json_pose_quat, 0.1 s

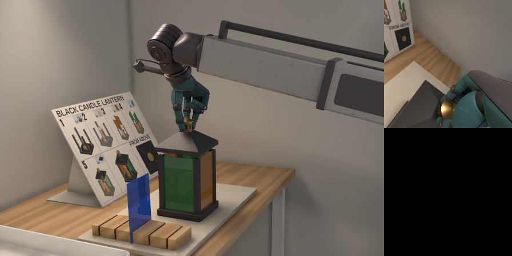R 767 27 1021, -2 3 -100, 12 -99 -3, 20, tips 15 25 122, 23 60 122, 5 60 123, -8 29 64, -17 31 56. Camera 39 1018 1256, 57 -80 -20, -81 -58 -2
{"arm": {"position": [0.767, 0.027, 1.021], "rotation": [0.015, -0.998, -0.058, 0.011], "gripper": 0.020, "thumb": [0.015, 0.025, 0.122], "index": [0.023, 0.060, 0.122], "middle": [0.005, 0.060, 0.123], "ring": [-0.008, 0.029, 0.064], "little": [-0.017, 0.031, 0.056]}}

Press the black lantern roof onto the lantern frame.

{"arm": {"position": [0.766, 0.026, 1.015], "rotation": [0.025, -0.998, -0.059, 0.016], "gripper": 0.006, "thumb": [0.017, 0.054, 0.111], "index": [0.022, 0.050, 0.119], "middle": [0.005, 0.047, 0.117], "ring": [-0.008, 0.029, 0.063], "little": [-0.016, 0.031, 0.057]}}
